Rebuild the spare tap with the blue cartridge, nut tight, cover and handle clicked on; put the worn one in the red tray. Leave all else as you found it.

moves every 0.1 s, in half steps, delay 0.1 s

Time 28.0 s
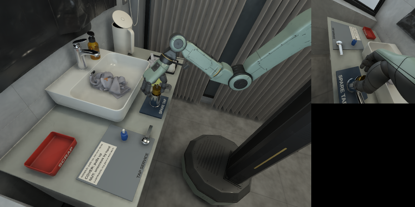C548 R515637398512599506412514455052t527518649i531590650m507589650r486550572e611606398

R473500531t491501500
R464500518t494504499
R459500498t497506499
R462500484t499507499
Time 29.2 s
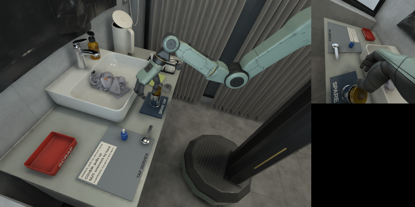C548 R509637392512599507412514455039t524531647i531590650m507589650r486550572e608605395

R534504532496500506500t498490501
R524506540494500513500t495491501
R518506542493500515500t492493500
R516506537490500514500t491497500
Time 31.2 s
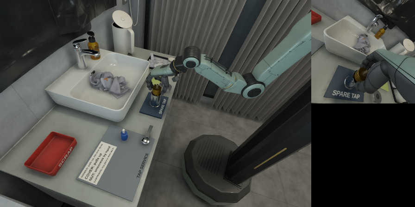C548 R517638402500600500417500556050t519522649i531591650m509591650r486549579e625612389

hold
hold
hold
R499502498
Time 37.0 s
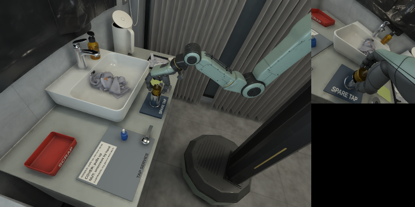C548 R517638402499600499412500548050t520521648i531590650m508591650r486549580e626612390

R499500498
hold
hold
hold
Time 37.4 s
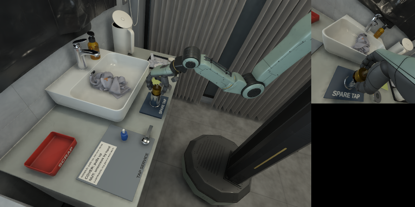C548 R517638402500600500417500555050t520521648i531590650m508591650r486549580e625612389

Ri499499500m500499500
Rt500504500i499496500m500496500
Rt500505500i500495500m500495500
Ri500495500m500495500
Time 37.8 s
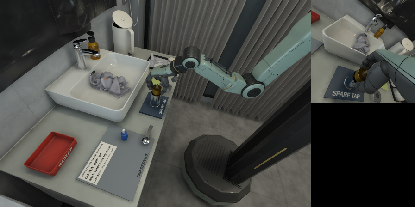C548 R517638402500600500417500555044t520524649i531587650m508587650r486549580e625612389

Rt500504500i500495500m500495500
Rt500501500i500499500m500499500
Rt500511498i499495499m500496498r500500498
Rt501520496i499491498m499491497r500500496
Rt502525494i499488497m499489496
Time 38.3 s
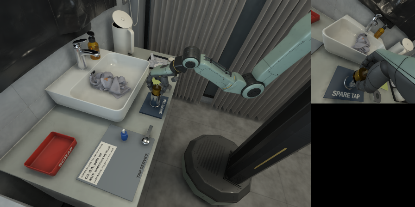C548 R517638402500600500417500555040t520526648i531585650m508585649r486549578e625612389

R500500500500480500500r500500496
R500500500500452500500t502525494i498487497m500487496r500500497
R500500500500436500500r500500497
R500500500500432500500r500501497
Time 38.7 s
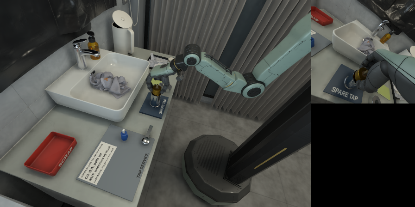C548 R517638402500600500404500527038t520527648i530584650m508584649r486549573e627612391

R500500500498432501500i499487497r500501497
R500500500498432501500
R501500502500432500500r500501497
R500500500500432500500
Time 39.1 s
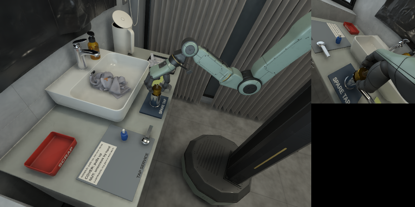C548 R517638402500600500403500474038t520527649i531584650m508584649r486550570e623611396

R500500500500430500500
R500500500499430498500r500501498
R500500500499430498500
R500500500500428500500
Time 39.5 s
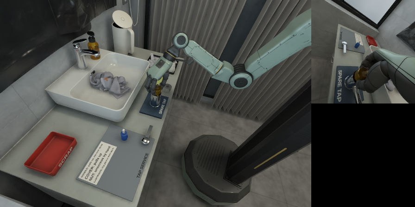C548 R517638402500600500431500428038t520527649i531584650m508584649r486551567e612606402

R500500500500428500500
R500500500499430498500
R500500500499430498500
R500500500500430500500
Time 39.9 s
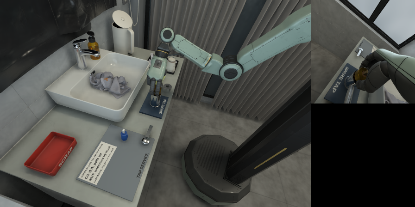C548 R517638402500600500480500402038t520527649i531584650m508584649r486551567e598598407

R500498500500444500500
R500498500499472498500
hold
hold
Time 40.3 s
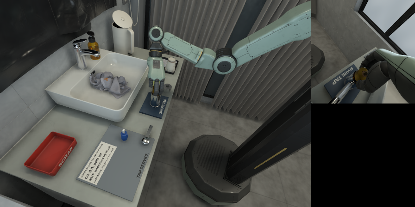C548 R517638402500600500506500400038t520527649i531584650m508584649r486551567e591593408

R500494500
R499490498
hold
R500498500
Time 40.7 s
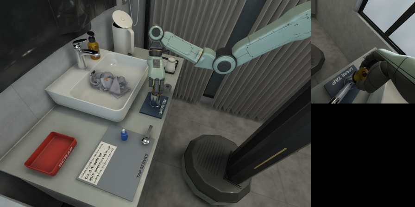C548 R517637402500600500505500400038t520527649i531584650m508584649r486551567e591593408

hold
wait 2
R500484500501514502500
R500466500501526502500
R502458499500534500500
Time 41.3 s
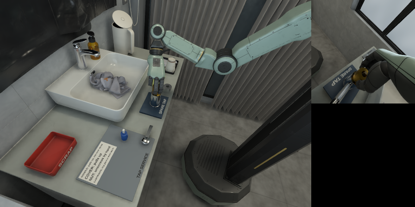C548 R517633402500600500495500400038t520527649i531584650m508584649r486551567e593594408

R502456499499536498500
R499456496500536500500
R494462489500536500500
R488476473500534500500
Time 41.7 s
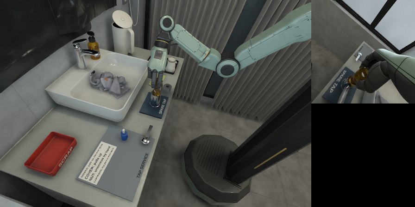C548 R516624401500600500467500405038t520527649i531584650m508584649r486551567e597598407

R481492456500532500500
R475504445500534500500
R472514442500536500500
R474526443498536501500
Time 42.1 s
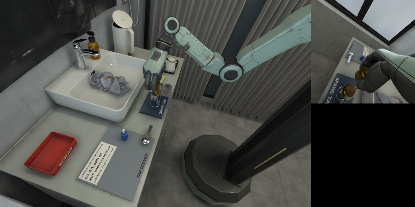C548 R511624389501600500443501418038t520527649i531584650m508584649r486551567e600601400

R476536447499536503500
R480546454501538502500
R483552461501538502500
R485558467501536502500
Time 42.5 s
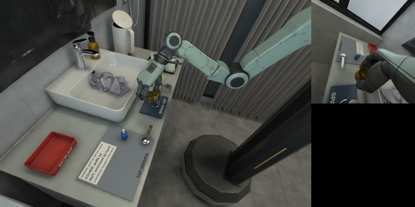C548 R506634379501600500422501438038t520527649i531584650m508584649r486551567e607605394

R490564474501536502500
R493566481501538502500
R495568487500538500500
R496570491500536500500
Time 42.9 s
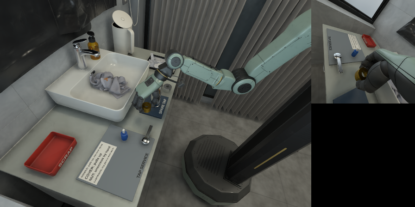C548 R504648374501600500407501463038t520527649i531584650m508584649r486551567e614608389

R497570493501536502500
R499566496501530502500
R502560499501522502500
R503546501501512502500
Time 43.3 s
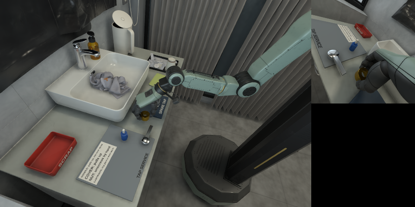C548 R503663373501600499401501485038t520527649i531584650m508584649r486551567e618609387

R503532501t503526493m500489497
R500516500
R500506500
hold
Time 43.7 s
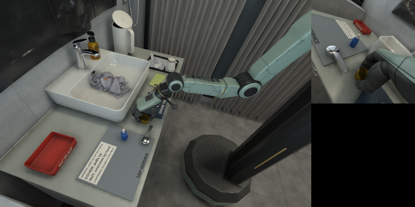C548 R503667373500600499401500486038t520527649i531584650m508585650r486551567e618609387

hold
Rt501513498i499493499m500494499
R502504499500498500500t499500500i500499500m500499500
Rt500499500i500501500m500501500
hold
Rt501500500i500501500m500501500
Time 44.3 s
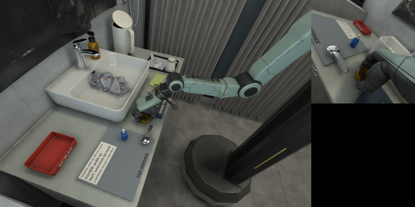C548 R503667373500600499401500486042t520525649i531586650m508586650r486551567e619610387

Ri500501500m500501500
Rt500496500i500505500m500505500r500500501
R500498500t500495500i499506500m500506500r500498506
R500480500t499494500i499504500m500504500r500497508
